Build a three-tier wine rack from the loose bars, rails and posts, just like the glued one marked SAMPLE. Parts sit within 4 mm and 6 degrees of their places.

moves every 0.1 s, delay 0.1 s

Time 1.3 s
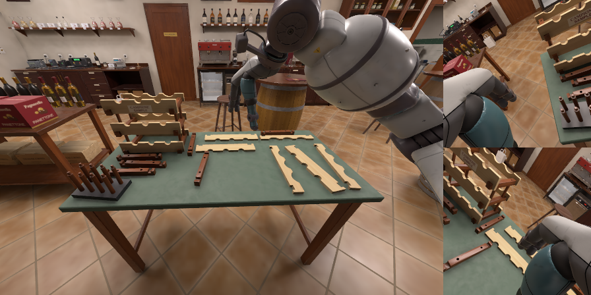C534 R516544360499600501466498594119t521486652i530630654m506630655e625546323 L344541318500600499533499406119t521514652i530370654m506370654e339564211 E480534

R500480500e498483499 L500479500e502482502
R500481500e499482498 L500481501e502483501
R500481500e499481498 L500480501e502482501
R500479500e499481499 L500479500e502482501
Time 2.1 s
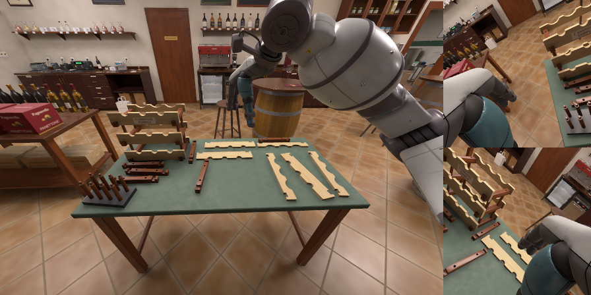C534 R515545365499600501466498594119t521486652i530630654m506630655e622549326 L343542323500600500533499406119t521514652i530370654m506370654e339567217 E480534

R500487501e501484496 L500488501e503485498
R499494500499500500500e501490497 L499494501e503491499
R499499500e500497499 L499499501e502498501
hold
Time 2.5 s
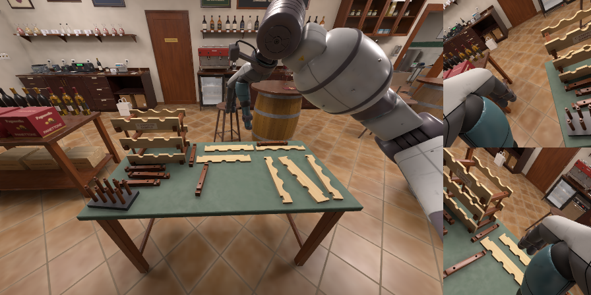C534 R514548367500600500466500594119t521486652i530630654m506630655e622550327 L342546325500600499533499406119t521514652i530370654m506370654e340569219 E480534

hold
R500498500
hold
hold
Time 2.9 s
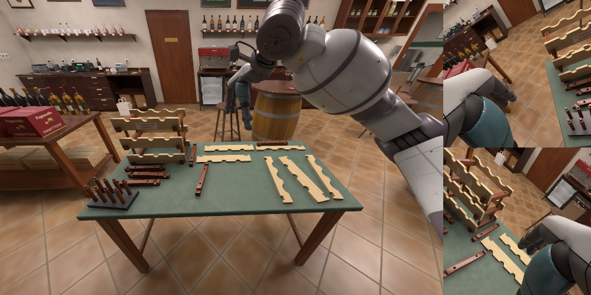C534 R514548367499600500466499594119t521486652i530630654m506630655e622550327 L342545325500600499533499406119t521514652i530370654m506370654e340569219 E480534

L500500500
R498501500499500501500
R495502498498500502500
R493503497497500503500e500499500
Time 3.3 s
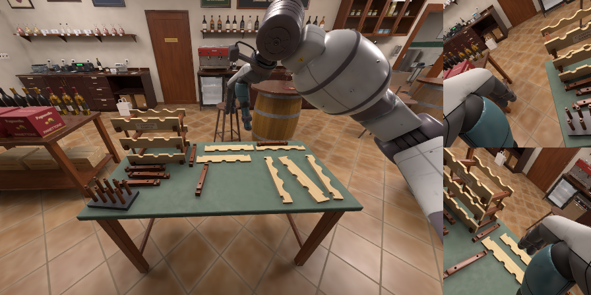C534 R512549366498600499466500594119t521486652i530630654m506630655e621551327 L342545325500600499533499406119t521514652i530370654m506370654e340569219 E480534

R492504496497501504500e501497499
R491505495496501505500e503498498
R489506493494501507500e502498498
R487507493493501508500e502499498
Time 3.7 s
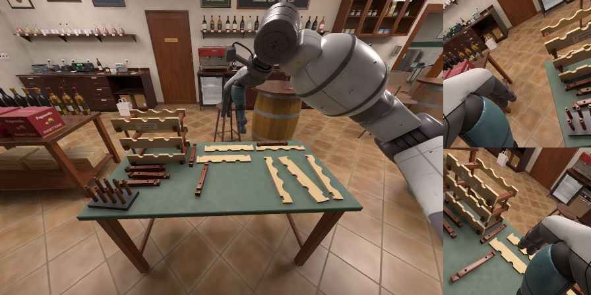C534 R508551364491599493467504594119t521486652i530630654m506630655e622550327 L342545325500600500533499406119t521514652i530370654m506370654e340569219 E480534

R486508492492502508500e503500498
R484509490490503509500e503499498
R483508488489503510500e503500498
R482508487488504511500e504499497
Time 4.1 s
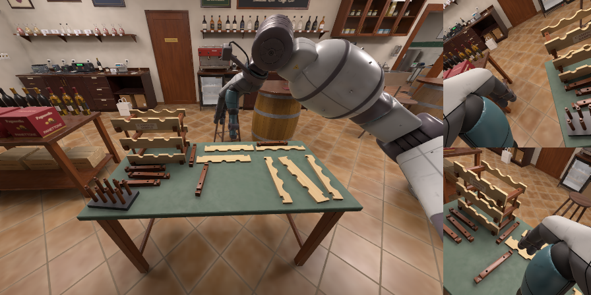C534 R500555358476594478470514594119t521486652i530630654m506630655e623550326 L342545325500600499533499406119t521514652i530370654m506370654e340569219 E480534

R481507487486505512500e504498497
R480506486484506513500e504499497
R480506485483506513500e504501497
R479505485481508513500e507500496 L500499500
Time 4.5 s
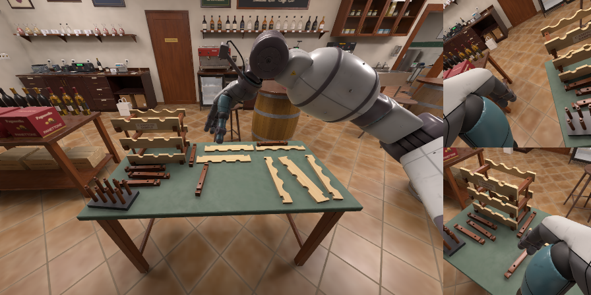C534 R490557351457581460474531591119t521486652i530630654m506630655e624550325 L342545325500600500533499406119t521514652i530370654m506370654e340569219 E480534

R479503485479509514500e505498496
R480501485477511514500e507498495
R481499487474512514500e507498495
R481498489472513514500e507499495
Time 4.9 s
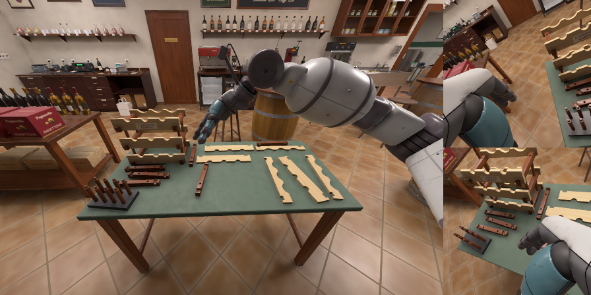C534 R480556345435552445479557579119t521486652i530630654m506630655e626549323 L342545325500600500533499406119t521514652i530370654m506370654e340569219 E480534

R481496492470515514500e506498495
R483495495469516514500e507499494
R486493498469516514500e508499493
R490493500471515514500e511499491
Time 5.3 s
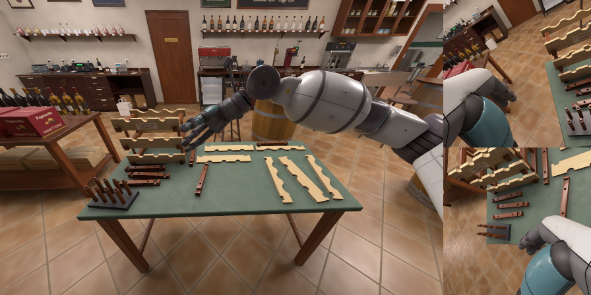C534 R472552343416512447479583552119t521486652i530630654m506630654e629548321 L342545325500600500533499406119t521514652i530370654m506370654e340569219 E480534

R493492500475513514500e512498490
R497493500480511514500e515498488
R500490500484511515500e514498487
R503484501485511516500e517498485
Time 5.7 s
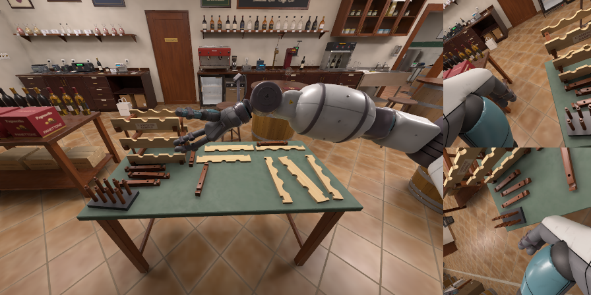C534 R471547344410483461469589534119t521486652i530630654m506630654e635547316 L342545325500600500533499406119t521514652i530370654m506370654e340569219 E480534

R504476503483510517500e515498487
R504471506481509516500e510499491
R504468509479509515500e505500494
R504468512478508514500e505500495
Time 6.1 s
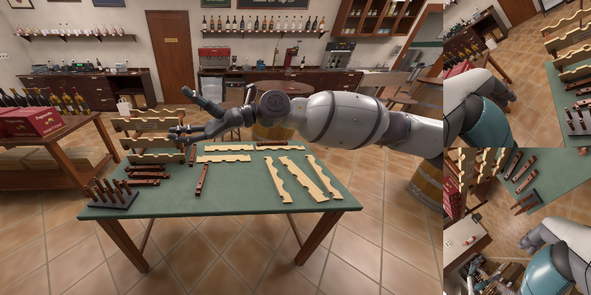C534 R473532348414451486449585512119t521486652i530630654m506630654e639547312 L342545325500600500533499406119t521514652i530370654m506370654e340569219 E480534

R506470515478507513500e502501497
R507472517478507512500e503501497
R509476519477508512500e502501497
R510479521476508511500e502500497
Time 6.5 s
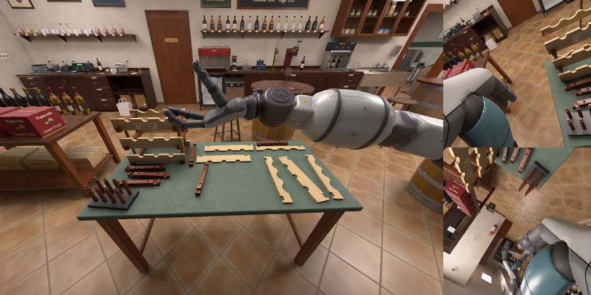C534 R476521355423437510437577494119t521486652i530630654m506630654e640546311 L342545325500600500533500406119t521514652i530370654m506370654e340569219 E480534

R511484522475508510500e502501497
R511486523475509510500e503501497
R512492524475509509500
R513497524474508507500
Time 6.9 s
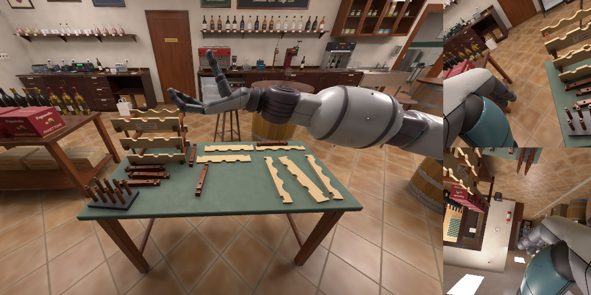C534 R483516368437438547423559475119t521486652i530630654m506630654e642547310 L342545325500600500533499406119t521514652i530370654m506370654e340569219 E480534

R513502522474508506500
R513506520474508506500e502502497
R512511518473508505500e503502497
R512515515472507503500e502501497
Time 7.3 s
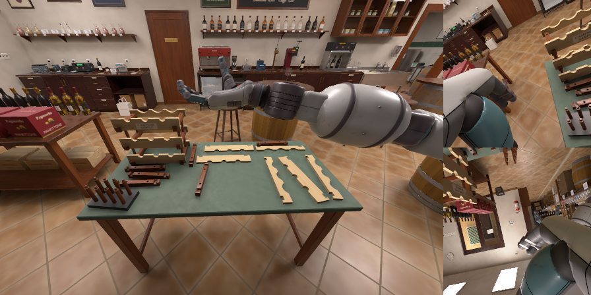C534 R488519377447454572416542465119t521486652i530630654m506630654e643546308 L342545325500600500533499406119t521514652i530370654m506370654e340569219 E480534

R511517511473506502500
R510521507472505502500e502499497
R510522503472505501500e502499497
R509525498472504500500e504499496
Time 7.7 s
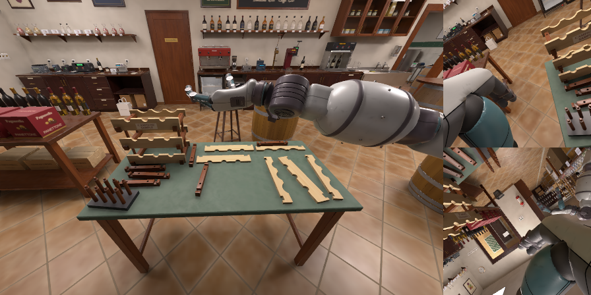C534 R493530381455486588412523459119t521486652i530630654m506630654e644546307 L342545325500600500533499406119t521514652i530370654m506370654e340569219 E480534

R508526493473503499500e504499496
R507527489473502498500e503500497
R506526484472501498500
R505525480472501498500
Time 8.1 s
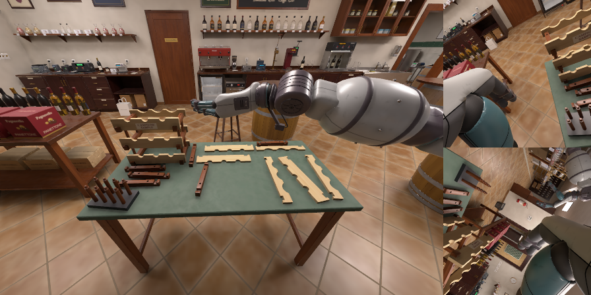C534 R496542376458523588411507455119t521486652i530630654m506630654e646546305 L342545325500600500533499406119t521514652i530370654m506370654e340569219 E480534

R505523475472500497500
R506523470470500496500
R507521470466503495500
R506516478467508495500
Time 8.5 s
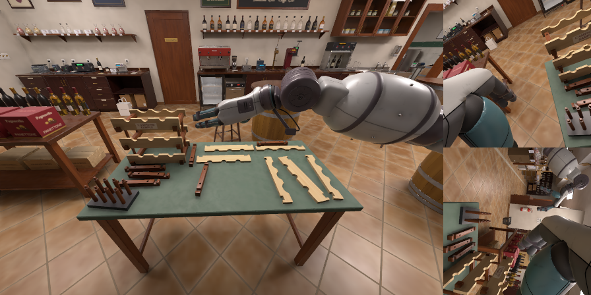C534 R499554363461560570410491458119t521486652i530630654m506630654e646545304 L342545325500600500533499406119t521514652i530370654m506370654e340569219 E480534

R505510489473512495500
R505506497479515496500e492494509
R505504501482516496500e494492508
R506502502483516496500e494492508
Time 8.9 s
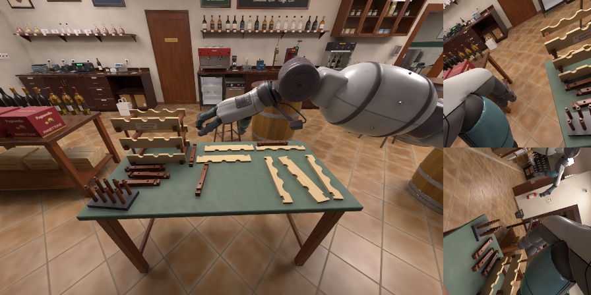C534 R503559360479585549402485485119t521486652i530630654m506630654e643542308 L342545325500600500533499406119t521514652i530370654m506370654e340569219 E480534

R506500501485517497500e494492507
R505499502486517497500e494490507
R505498503487518498500
R505498503488518498500
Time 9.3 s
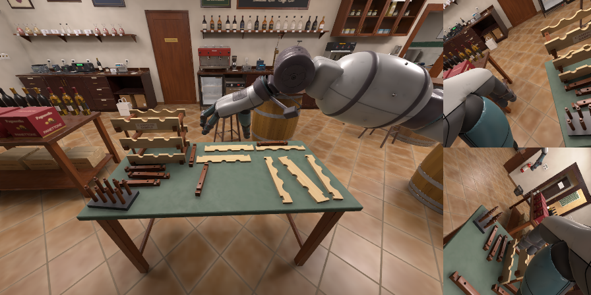C534 R506559360493594534402487514119t521486652i530630654m506630654e641539311 L342545325500600500533499406119t521514652i530370654m506370654e340569219 E480534

R505498503490518498500
R505496503491518499500e494490505
R505495504491518500500e495490504
R505495504492517500500e495491504
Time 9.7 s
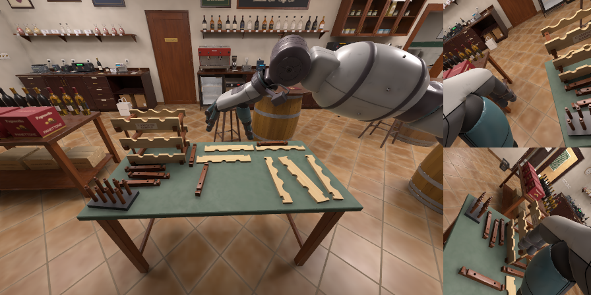C534 R508558361501598521409492541119t521486652i530630654m506630654e638535313 L342545325500600500533499406119t521514652i530370654m506370654e340569219 E480534

R504496504493517500500e493491505
R504494504494517500500
R504494504495516500500
R504494505495516500500
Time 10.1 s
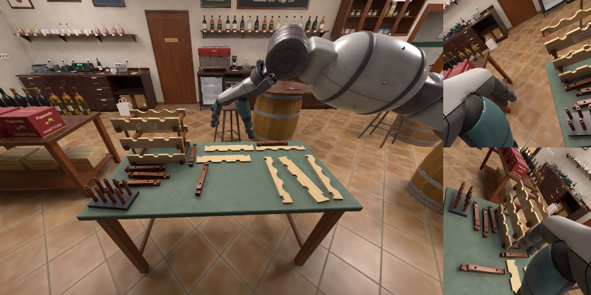C534 R510556362504599511422496563119t521486652i530630654m506630654e636533315 L342545325500600500533499406119t521514652i530370654m506370654e340569219 E480534

R503494505496516501500e496492504
R503494504497515501500e496490501
R503494504497513501500e496491502
R503494504498513501500
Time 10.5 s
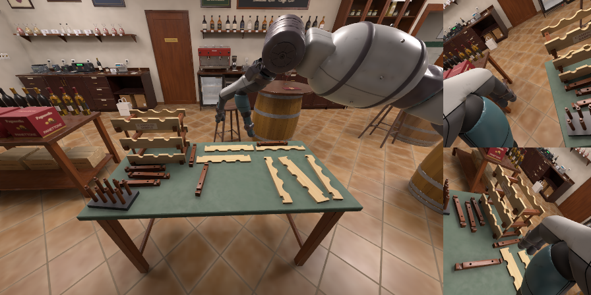C534 R511553363504600505436499577119t521486652i530630654m506630654e634529316 L342545325500600500533499406119t521514652i530370654m506370654e340569219 E480534

R503494504498512501500
R503495504499511501500
R502495504499511501500
R502495503499510501500e497492501
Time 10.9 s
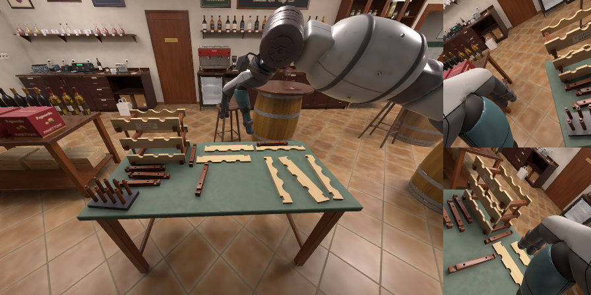C534 R513551365502600502451499587119t521486652i530630654m506630654e632528317 L342545325500600500533499406119t521514652i530370654m506370654e340569219 E480534

R502495503499508501500
R502495503500507501500
R502496503500506501500
R502498502500506501500
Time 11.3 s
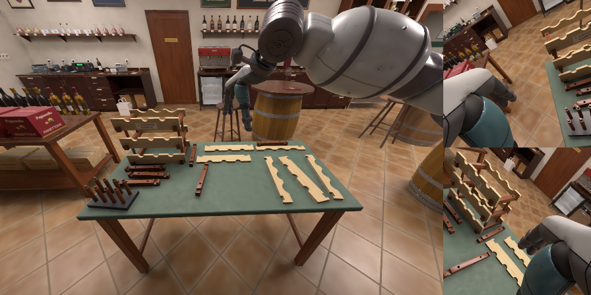C534 R513549366500600501461499592119t521486652i530630654m506630654e632525317 L342545325500600500533499406119t521514652i530370654m506370654e340569219 E480534

R501498502500505501500
R500498501500503500500
R500499501500502500500
hold
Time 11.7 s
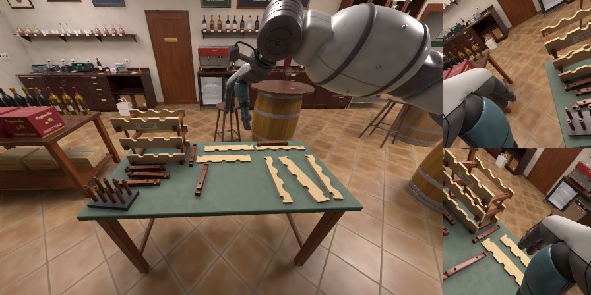C534 R514548367500600501466499594119t521486652i530630654m506630654e631525318 L342545325500600500533499406119t521514652i530370654m506370654e340569219 E480534

R501500500
hold
hold
hold
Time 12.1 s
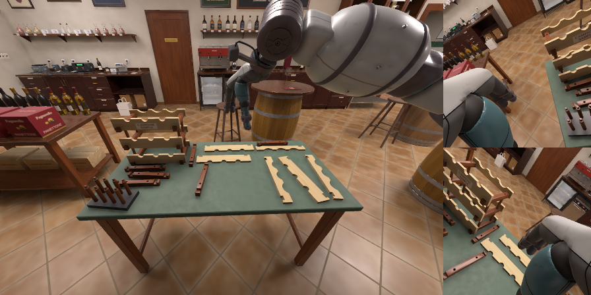C534 R514548367499600501466499594119t521486652i530630654m506630654e631525318 L342545325500600500533499406119t521514652i530370654m506370654e340569219 E480534

B501500498
B507497489
B516492473
L502501504499500500500 B527487456
B535483443
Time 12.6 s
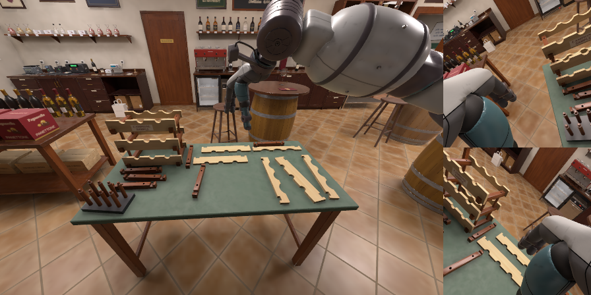C534 R514547367500600502466498594119t521486652i530630654m506630654e632525320 L342545325501600500533500406119t521514652i530370654m506370654e340569221 E480534

B539480436
B539479435
B536481441
R501497496500500500500 B529485451
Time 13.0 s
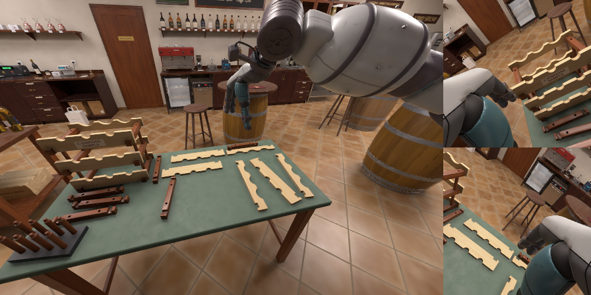C534 R514548367499600500466499594119t521486652i530630654m506630654e631525316 L342545325501600499533498406119t522514652i530370654m506370654e340568218 E480534

B520490466
B509496484
R497498495
hold
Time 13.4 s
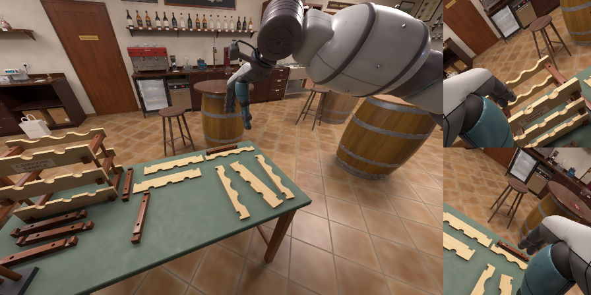C534 R514548367499600500466500594119t521486652i530630654m506630654e631525316 L342545325500600498534498406119t522514652i530370654m506370654e339568217 E480534

hold
hold
hold
hold
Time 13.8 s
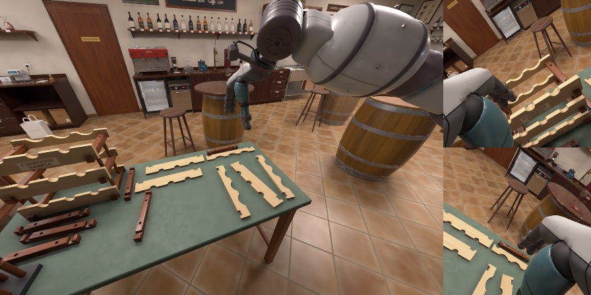C534 R514548367500600501466499594119t521486652i530630654m506630654e631525318 L342545325501600499533499406119t521514652i530370654m506370654e340569219 E480534

hold
hold
hold
E501500
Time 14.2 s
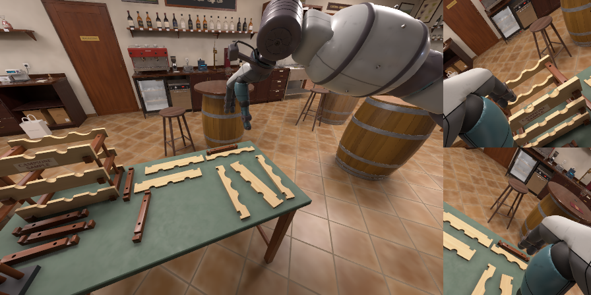C534 R514548367500600501466499594119t521486652i530630654m506630654e631525318 L342545325501600499533499406119t521514652i530370654m506370654e340569219 E480534

E514509
E541526
E570546
E588557
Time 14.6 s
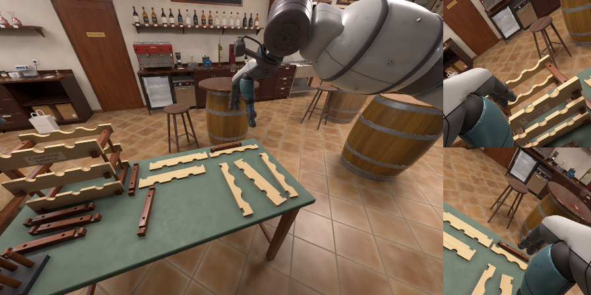C537 R526546365500600500475499597119t521486652i530630654m506630654e639523306 L352544339500600499525499403119t521514652i530370654m506370654e340567234 E485537

E583553
E558537
hold
hold
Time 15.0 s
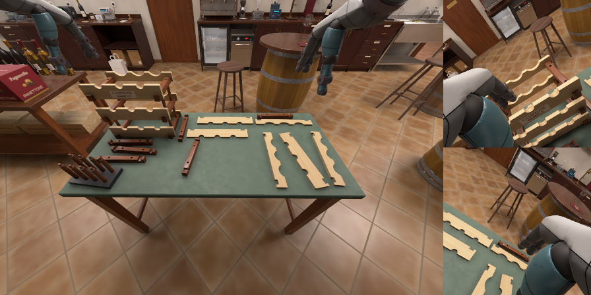C549 R569542351500600501507499600119t521486652i530630654m506630654e657519260 L395539382500600499493499400119t521514652i530370654m506370654e350562286 E503549

hold
hold
hold
hold
L500509499t500499500i500501500m500501500
